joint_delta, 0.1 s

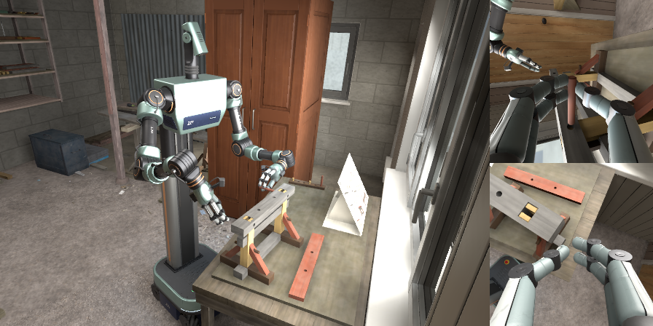R joints 36 28 82 49 -96 48, 643 -333 316, 39 37 -84, 71 -71 2, 4, tips 0 -11 145, 12 9 146, -12 10 147. L joints 8 5 92 78 -83 -80, 498 44 245, 16 -95 -26, -1 27 -96, 6, tips 0 13 145, 12 -11 147, -12 -10 147. Torso joints 825. Base. Camera 1316 -941 915, -63 66 -40, 72 70 3

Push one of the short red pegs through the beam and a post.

R500500500500500500501t500500500i500500500m500500500 L509503486508501493494t500488495i500508497m500510496 B500500500
